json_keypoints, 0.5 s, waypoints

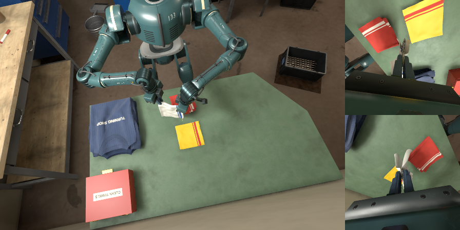R 437 -75 1015, 10 17 -98, -86 52 0, 8. L 495 33 1000, -10 -16 -98, 86 -51 -1, 4. Base. Camera 879 -14 1843, -39 -1 -92, 17 98 -8
{"right": {"points": [425.0, -95.6, 1132.3, 449.2, -81.8, 1014.8, 425.5, -67.4, 1014.8]}, "left": {"points": [507.0, 51.8, 1117.7, 505.4, 26.5, 999.7, 484.4, 39.0, 999.9]}, "base": [0.0, 0.0, 0.000]}

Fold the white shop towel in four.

{"right": {"points": [425.6, -95.6, 1132.0, 448.9, -81.2, 1014.5, 426.8, -67.9, 1014.5]}, "left": {"points": [507.6, 51.8, 1117.3, 506.4, 26.2, 999.4, 484.3, 39.3, 999.6]}, "base": [0.0, -66.7, 0.000]}
